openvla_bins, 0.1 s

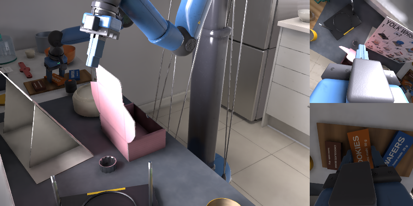R -491 -127 1458, -25 71 66, 68 -36 64, 56. L -164 -107 781, -24 97 10, -84 -26 48, 0. Base. Camera 1421, -1 -87 -48

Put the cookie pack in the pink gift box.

133 123 124 128 125 126 128 128 128 128 128 128 128 0 128 128 128
